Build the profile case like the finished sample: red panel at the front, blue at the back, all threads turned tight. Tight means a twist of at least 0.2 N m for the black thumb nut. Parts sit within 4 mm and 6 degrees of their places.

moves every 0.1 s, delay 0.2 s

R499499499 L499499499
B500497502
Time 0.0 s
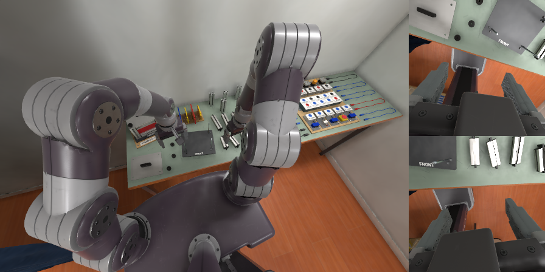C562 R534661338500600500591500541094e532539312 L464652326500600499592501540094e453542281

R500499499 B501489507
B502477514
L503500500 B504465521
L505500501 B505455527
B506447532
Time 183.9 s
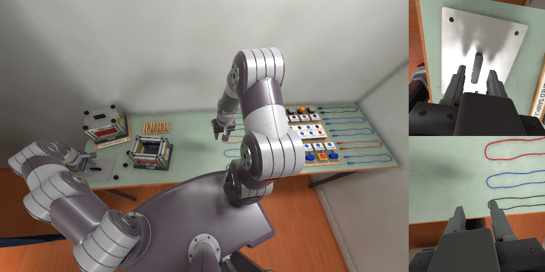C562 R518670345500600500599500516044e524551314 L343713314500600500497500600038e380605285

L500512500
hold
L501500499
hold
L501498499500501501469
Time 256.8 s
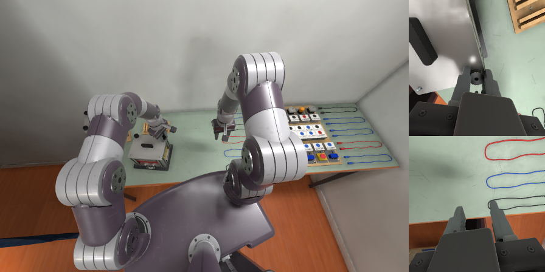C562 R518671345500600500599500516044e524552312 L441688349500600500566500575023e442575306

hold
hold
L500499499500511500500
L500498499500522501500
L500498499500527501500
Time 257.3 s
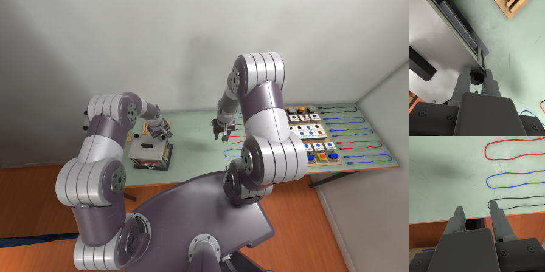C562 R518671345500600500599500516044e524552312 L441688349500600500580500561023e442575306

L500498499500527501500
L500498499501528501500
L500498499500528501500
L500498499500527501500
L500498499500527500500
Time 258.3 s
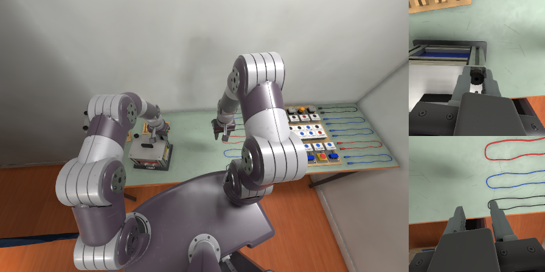C562 R518671345500600500599500516044e524552312 L441688349500600500595500469023e442575306

L500499499500491500500
hold
hold
hold
L500498499500513500500
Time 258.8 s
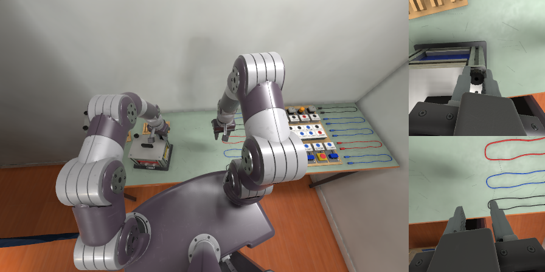C562 R518671345500600500599500516044e524552312 L441688349500600500595500470023e442575306

L500498498500524500500
L500498498500520500500
hold
hold
hold
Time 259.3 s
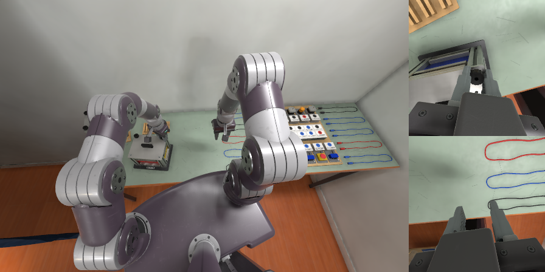C562 R518671344500600500599500516044e524552311 L441688348500600499586500449023e442575305

L500499498500500500500
hold
hold
hold
L500499499
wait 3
L500499499500500500516
hold
hold
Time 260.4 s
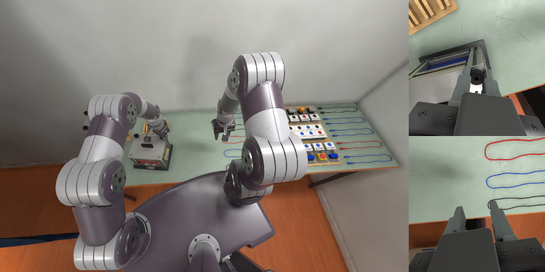C562 R518671345500600500599500516044e524552312 L441688349500600499586500449025e442575306

hold
L499497498
L499487498501501500500
L498478497
L491477492500497500500
L481482486499491500500
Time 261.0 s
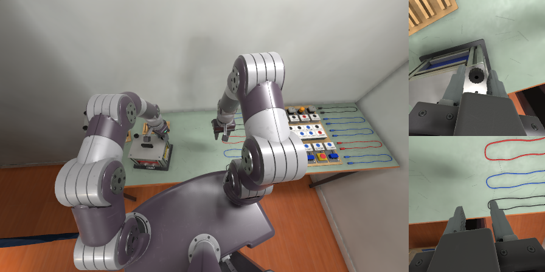C562 R518671345500600500599500516044e524552312 L441686348500600500586500449039e442573305

L469489478500481500500
L461493473500473500500
L457497469500469500500
L456499469500468500500
L457502469499468500500
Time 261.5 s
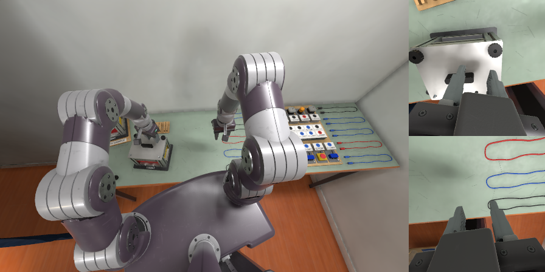C562 R518671345500600500599500516044e524552312 L427677339500600500597500477039e432563297

L456504469499468500500
L456506469499468500500
L456509469500468501500
L457512470500468501500
L459514470500468500500
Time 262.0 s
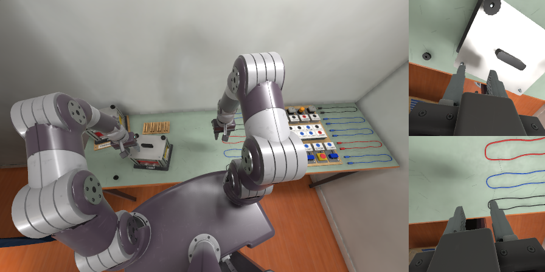C562 R518671345500600500599500516044e524552312 L407679325501600500596499528039e420561291

L459518471500468500500
L461523472499468501500
L464529475499468501500
L468534478500468501500
L475539482500469501500
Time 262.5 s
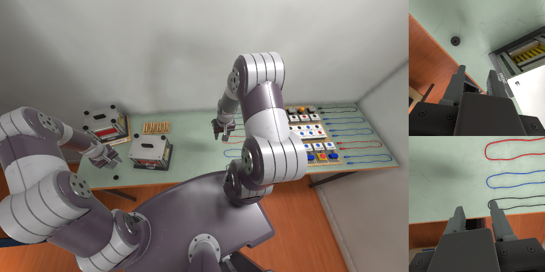C562 R518670345500600500599500516044e524552312 L386688310501600500564499577039e405567286

L483539487500473501500
L491532493500483501500
L496522497500492501500
L499511499500497501500
hold
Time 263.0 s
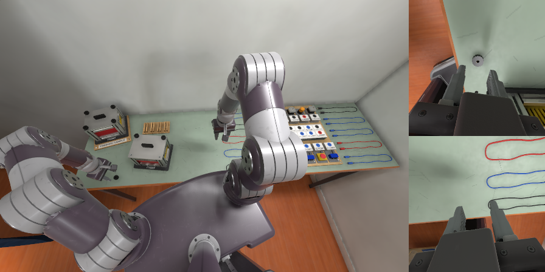C562 R518670345500600500599500516044e525552312 L375707302501600500520500598039e393585285

hold
hold
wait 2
L501500500
hold
hold
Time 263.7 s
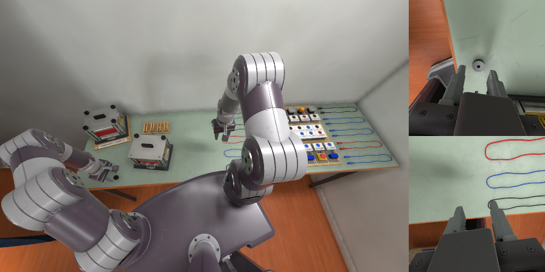C562 R518671345500600500599500516044e524552312 L374709302500600500519500598039e392586285

L501501500
L501510501
L501520502501501500500
L501524501
L501522500
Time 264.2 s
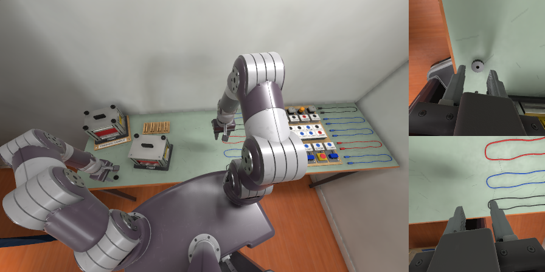C562 R518670345500600500599500516044e524552312 L374711302500600500519500598039e392588286

L501513499
hold
hold
L501499499500500500476
hold
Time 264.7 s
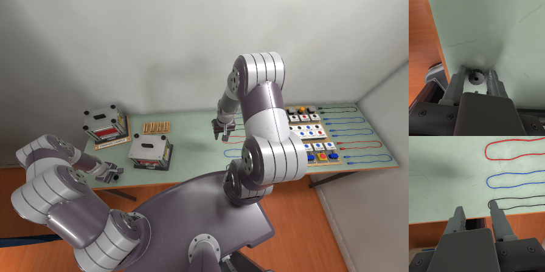C562 R518671345500600500599500516044e524552312 L375720303500600500519500598039e391596287

L500499500
hold
hold
hold
L501488499500497500500
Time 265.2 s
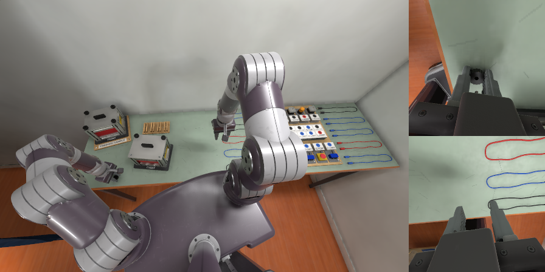C562 R518671345500600500599500516044e524552312 L375720303500600500519500598024e391596287

L502476500500492500500
L505465502500477500500
L508460505500462500500
L513458509500454499500
L518459512500453499500
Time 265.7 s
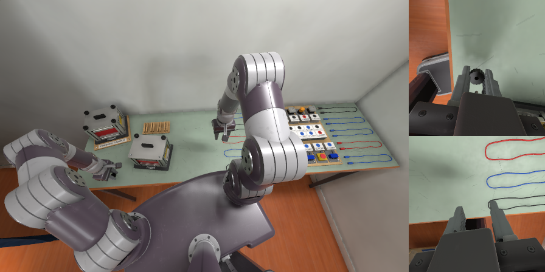C562 R518671345500600500599500516044e524552312 L376707304499600500488499599024e394584286

L521462515500453499500
L524465517501452499500
L527468520501452499500
L529470521500453499500
L531474523500453498500
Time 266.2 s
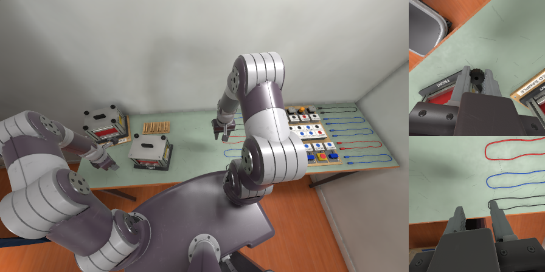C562 R518671345500600500599500516044e524552312 L385690311499600501422499562024e403570287

L531478524501454498500
L528486521501464499500
L522493515500476499500
L512498508500488499500
L504499503
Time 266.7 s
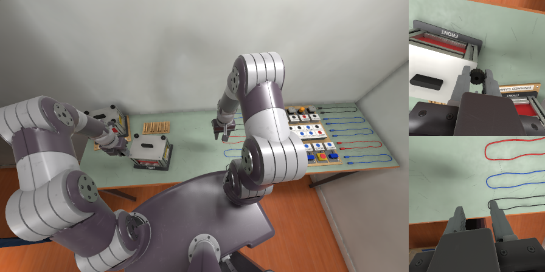C562 R518671345500600500599500516044e524552312 L401679323500600500401500489024e417562290

hold
hold
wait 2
L501500499
L502502499
L502504499
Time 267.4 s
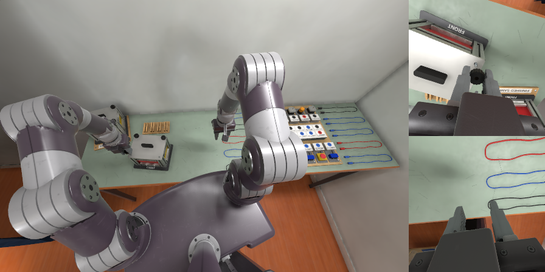C562 R518671345500600500599500516044e524552312 L402679324500600500401500486024e418562291

L501504499
L500504499500499500500
L500505499
L500505500
L500505500
